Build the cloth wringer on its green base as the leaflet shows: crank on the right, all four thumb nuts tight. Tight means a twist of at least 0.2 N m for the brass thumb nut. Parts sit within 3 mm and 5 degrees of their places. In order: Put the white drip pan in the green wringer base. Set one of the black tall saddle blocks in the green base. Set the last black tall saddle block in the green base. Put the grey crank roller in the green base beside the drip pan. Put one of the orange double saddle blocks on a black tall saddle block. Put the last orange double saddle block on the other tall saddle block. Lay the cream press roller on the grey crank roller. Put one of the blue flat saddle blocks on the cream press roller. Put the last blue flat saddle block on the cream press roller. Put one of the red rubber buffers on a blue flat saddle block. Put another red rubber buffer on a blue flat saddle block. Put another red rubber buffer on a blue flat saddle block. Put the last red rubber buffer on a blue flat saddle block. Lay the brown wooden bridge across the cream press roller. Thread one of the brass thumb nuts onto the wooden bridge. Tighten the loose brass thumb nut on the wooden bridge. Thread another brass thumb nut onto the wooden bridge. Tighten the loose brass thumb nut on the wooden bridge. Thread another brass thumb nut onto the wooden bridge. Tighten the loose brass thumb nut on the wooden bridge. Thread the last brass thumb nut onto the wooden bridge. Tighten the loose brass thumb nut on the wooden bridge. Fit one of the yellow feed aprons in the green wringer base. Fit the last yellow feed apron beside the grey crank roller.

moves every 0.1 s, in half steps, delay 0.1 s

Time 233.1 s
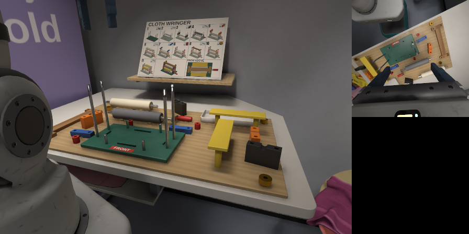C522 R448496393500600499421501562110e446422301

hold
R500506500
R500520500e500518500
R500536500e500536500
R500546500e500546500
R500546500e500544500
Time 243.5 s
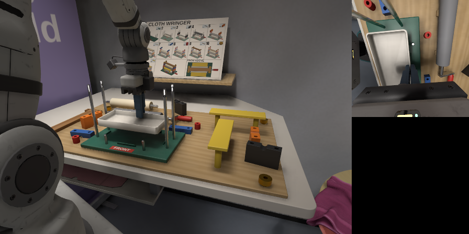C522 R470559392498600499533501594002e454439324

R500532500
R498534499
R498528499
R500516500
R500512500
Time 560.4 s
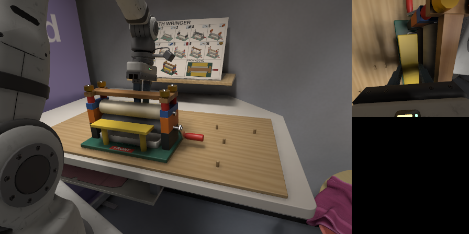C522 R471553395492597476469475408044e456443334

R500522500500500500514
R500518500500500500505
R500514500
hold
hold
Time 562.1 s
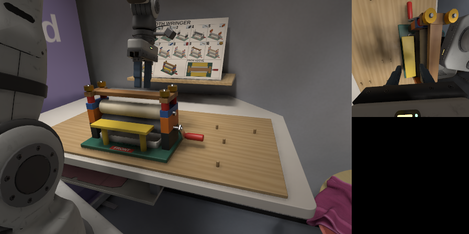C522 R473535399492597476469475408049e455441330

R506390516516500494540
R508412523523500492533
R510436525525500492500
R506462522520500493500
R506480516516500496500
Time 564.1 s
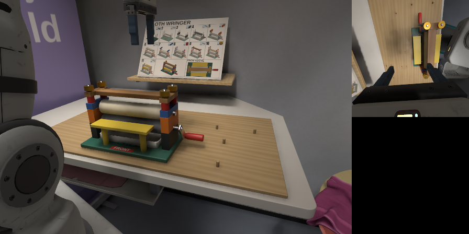C522 R475507406499600498468498405090e452437317

done
